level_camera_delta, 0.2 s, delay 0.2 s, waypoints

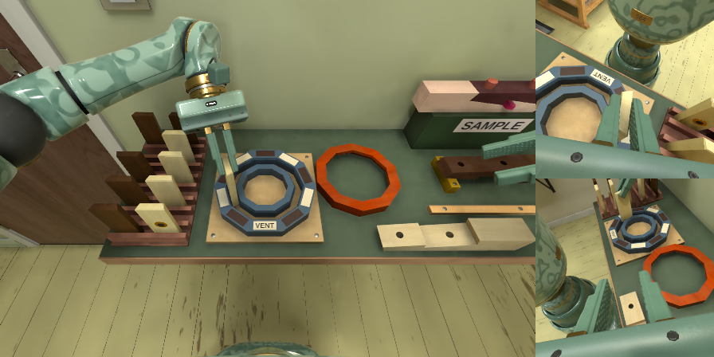R 300 247 203, -83 55 11, 14 1 99, 34. L -72 342 274, 24 66 -72, -95 1 -31, 12. Base. Head 0 54. Camera 473, 0 81 59, 100 0 0

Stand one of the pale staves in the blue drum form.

R499500500500500501500 L500511501500500500488 B500500500 E500500
